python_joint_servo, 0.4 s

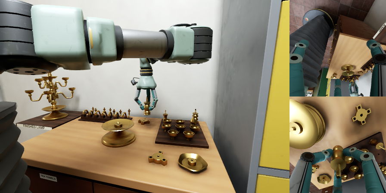R joints 79 98 -78 105 -124 110 -111, 306 -578 1032, 0 0 -100, -12 -99 0, 27, tips 0 -21 146, 19 11 146, -19 11 146. L joints 89 30 -64 106 -116 125 40, 429 73 1153, -14 -28 -95, 99 4 -15, 142, tips 0 82 147, 71 -41 147, -71 -41 147. Torso joints 431. Base. Camera -272 -296 1198, 89 -42 -18, -43 -90 -2
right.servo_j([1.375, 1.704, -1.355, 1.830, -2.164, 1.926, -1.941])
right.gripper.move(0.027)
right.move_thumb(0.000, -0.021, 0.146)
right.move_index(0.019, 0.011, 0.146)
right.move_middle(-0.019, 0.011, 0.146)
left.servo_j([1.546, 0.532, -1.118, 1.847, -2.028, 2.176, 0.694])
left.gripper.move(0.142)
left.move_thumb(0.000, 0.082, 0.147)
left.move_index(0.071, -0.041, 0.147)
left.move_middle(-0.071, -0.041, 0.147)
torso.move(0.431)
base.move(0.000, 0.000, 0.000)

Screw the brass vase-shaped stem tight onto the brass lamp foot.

right.servo_j([1.314, 1.625, -1.219, 2.141, -2.172, 2.015, -2.649])
right.gripper.move(0.013)
right.move_thumb(0.000, -0.001, 0.136)
right.move_index(-0.008, -0.004, 0.129)
right.move_middle(0.007, -0.004, 0.129)
